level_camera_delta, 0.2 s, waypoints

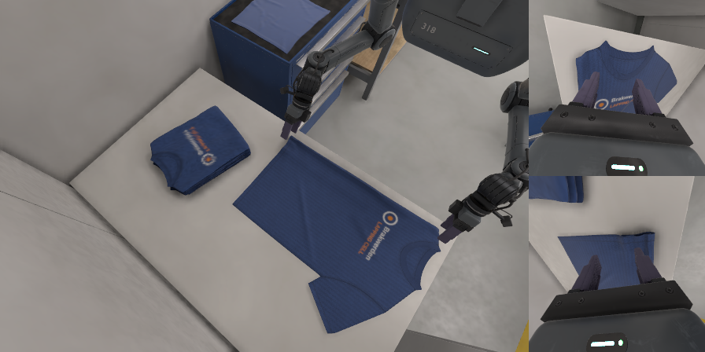R 54 922 588, -30 88 -36, 56 47 69, 60. L 543 922 195, -29 88 -37, -56 -47 -68, 60. Base. Camera 1029, -4 91 40, 100 5 0

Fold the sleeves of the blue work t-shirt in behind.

R479497474501500499500 L480497474508500494500 B500500500
